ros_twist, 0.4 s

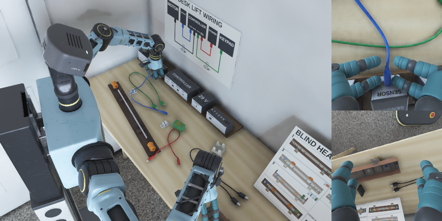R 353 -320 192, 0 0 -100, 0 100 0, 112, tips 19 -66 131, 19 66 131, -19 66 131, -19 -66 131. L 496 521 22, -8 10 -99, -20 97 11, 16, tips 19 17 109, 19 -16 109, -19 -17 108, -19 16 108. Base. Camera 64 -739 1142, 26 64 -72, 93 -37 0

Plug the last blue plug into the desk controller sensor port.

right_twist: {linear: {x: 0.000, y: 0.000, z: 0.000}, angular: {x: 0.00, y: 0.00, z: 0.00}}
right_gripper: {position: 0.112}
right_thumb: {thumb_x: 0.000, thumb_y: 0.000, thumb_z: 0.000}
right_index: {index_x: 0.000, index_y: 0.000, index_z: 0.000}
right_middle: {middle_x: 0.000, middle_y: 0.000, middle_z: 0.000}
right_ring: {ring_x: 0.000, ring_y: 0.000, ring_z: 0.000}
left_twist: {linear: {x: -0.006, y: -0.002, z: 0.020}, angular: {x: 0.00, y: 0.00, z: 0.00}}
left_gripper: {position: 0.023}
left_thumb: {thumb_x: 0.000, thumb_y: 0.000, thumb_z: 0.000}
left_index: {index_x: 0.000, index_y: 0.000, index_z: 0.000}
left_middle: {middle_x: 0.000, middle_y: 0.004, middle_z: -0.001}
left_ring: {ring_x: 0.000, ring_y: 0.008, ring_z: 0.001}
cmd_vel: {linear: {x: 0.000, y: 0.000}, angular: {z: 0.000}}
